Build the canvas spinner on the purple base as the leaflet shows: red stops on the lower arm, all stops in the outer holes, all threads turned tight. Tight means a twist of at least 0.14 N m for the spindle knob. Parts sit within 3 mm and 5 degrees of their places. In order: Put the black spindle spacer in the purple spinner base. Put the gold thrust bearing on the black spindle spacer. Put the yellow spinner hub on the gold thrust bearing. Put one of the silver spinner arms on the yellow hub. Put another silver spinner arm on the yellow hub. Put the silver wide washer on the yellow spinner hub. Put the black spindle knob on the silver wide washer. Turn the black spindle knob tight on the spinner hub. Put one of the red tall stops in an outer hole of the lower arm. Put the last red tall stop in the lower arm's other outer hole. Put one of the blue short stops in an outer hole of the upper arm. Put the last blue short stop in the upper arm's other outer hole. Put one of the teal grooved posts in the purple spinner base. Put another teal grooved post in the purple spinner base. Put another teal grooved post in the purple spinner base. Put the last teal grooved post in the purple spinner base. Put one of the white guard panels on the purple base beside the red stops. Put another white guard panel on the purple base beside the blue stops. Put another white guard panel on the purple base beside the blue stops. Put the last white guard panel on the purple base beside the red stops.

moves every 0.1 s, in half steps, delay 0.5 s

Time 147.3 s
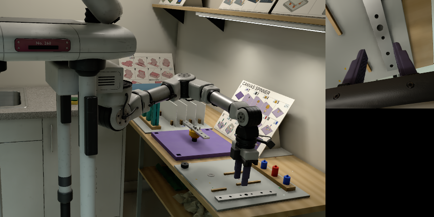C515 R579641550499600500530501405045e529575626

R500500500500500500500
R500502500
R501514503
R501528503
R499532502
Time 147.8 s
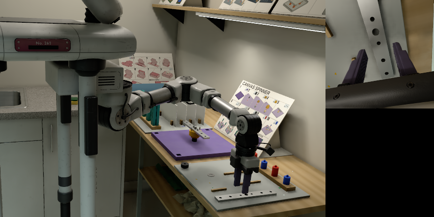C515 R579646550500600500534500406045e530578624

R498526499
R500518500
R500512500
hold
hold
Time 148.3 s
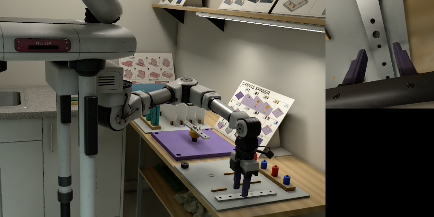C515 R579649550500600500534500406045e531579624

R500500500500500500460
R500500500500500500460
R502500501500500500460
R500500500500500500461
R500500500
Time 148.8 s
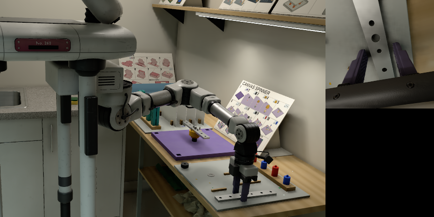C515 R579653550500600500534500406045e531582624

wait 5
R499474506
R496450516
R486450547500498500500
R476464580
R471474598
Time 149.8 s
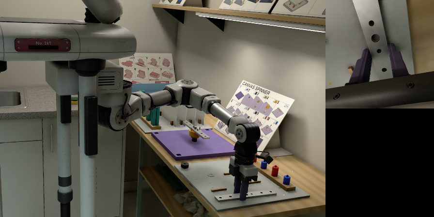C515 R579653550500600500534500406030e531582624

R469478601e420498557
R469480601e415498554
R471480602
R472480600
R470482600500498500500
